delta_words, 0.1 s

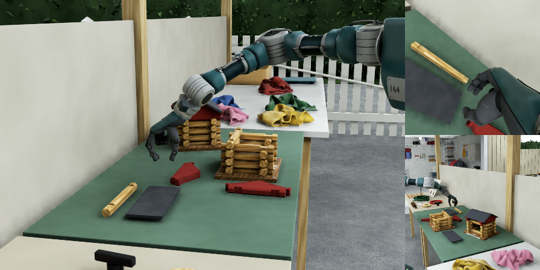R -117 409 1450, 1 100 1, -98 1 21, 33, tips 15 23 124, 23 71 126, 6 71 125, -10 40 66, -22 39 60. Base. Camera 524, 0 23 97, 100 1 0

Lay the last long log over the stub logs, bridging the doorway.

R left 52 down 19 near 34 tipaway 0 open 1t500500500i500500500m500500500l500499500 B500500500
